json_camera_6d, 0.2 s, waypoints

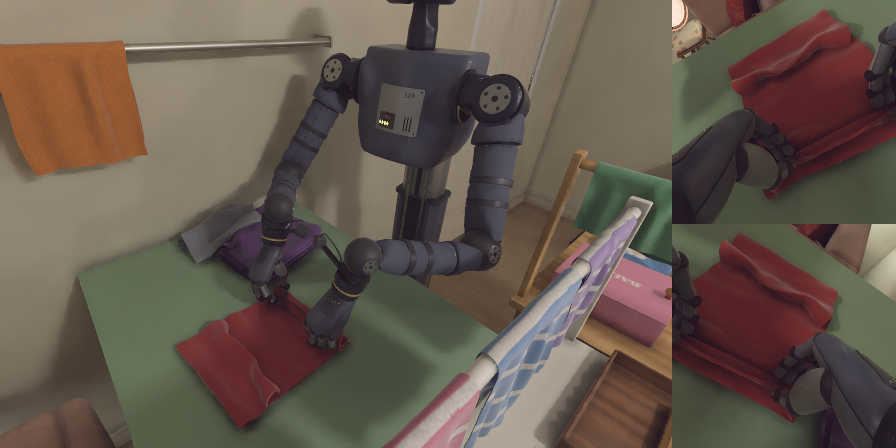R -137 178 866, 30 79 53, -69 57 -46, 11, tips 15 34 124, 21 60 125, 4 60 125, -13 60 121, -29 62 109. L -29 236 777, 1 63 78, 69 -57 45, 4, tips 16 -39 123, 21 -57 125, 4 -59 125, -13 -56 122, -28 -58 110. Base. Camera 1441, 3 -85 -53
{"right": {"position": [-0.137, 0.178, 0.866], "rotation": [0.661, 0.224, -0.716, -0.687, 0.566, -0.456], "gripper": 0.011, "thumb": [0.015, 0.034, 0.124], "index": [0.021, 0.060, 0.125], "middle": [0.004, 0.060, 0.125], "ring": [-0.013, 0.060, 0.121], "little": [-0.029, 0.062, 0.109]}, "left": {"position": [-0.029, 0.236, 0.777], "rotation": [-0.725, -0.530, 0.440, 0.689, -0.569, 0.449], "gripper": 0.004, "thumb": [0.016, -0.039, 0.123], "index": [0.021, -0.057, 0.125], "middle": [0.004, -0.059, 0.125], "ring": [-0.013, -0.056, 0.122], "little": [-0.028, -0.058, 0.110]}, "base": [0.000, 0.000, 0.000]}

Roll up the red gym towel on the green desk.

{"right": {"position": [-0.143, 0.183, 0.863], "rotation": [0.679, 0.215, -0.702, -0.701, 0.473, -0.533], "gripper": 0.021, "thumb": [0.015, 0.029, 0.124], "index": [0.021, 0.065, 0.125], "middle": [0.004, 0.065, 0.125], "ring": [-0.013, 0.065, 0.121], "little": [-0.028, 0.068, 0.109]}, "left": {"position": [-0.035, 0.241, 0.773], "rotation": [-0.706, -0.544, 0.453, 0.704, -0.468, 0.534], "gripper": 0.021, "thumb": [0.014, -0.027, 0.124], "index": [0.021, -0.065, 0.126], "middle": [0.004, -0.066, 0.125], "ring": [-0.012, -0.064, 0.122], "little": [-0.028, -0.067, 0.110]}, "base": [0.000, 0.000, 0.000]}
